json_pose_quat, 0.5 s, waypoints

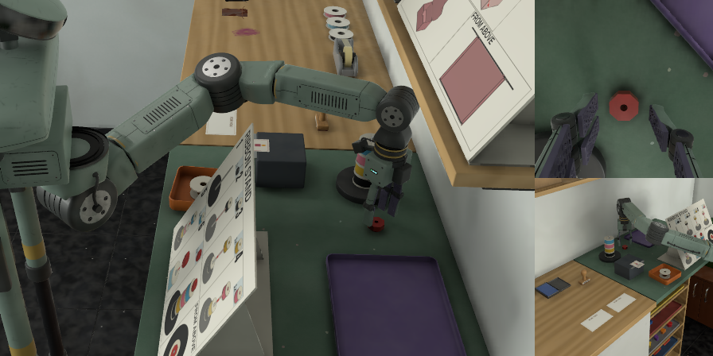R 821 -18 47, 0 0 -100, -85 -53 0, 53. Base. Camera 339 -1027 910, 19 79 -59, 98 -19 5
{"arm": {"position": [0.821, -0.018, 0.047], "rotation": [0.000, -0.874, 0.485, -0.001], "gripper": 0.053}, "base": [0.000, 0.000, 0.000]}

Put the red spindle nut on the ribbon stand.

{"arm": {"position": [0.821, -0.019, 0.021], "gripper": 0.013}}
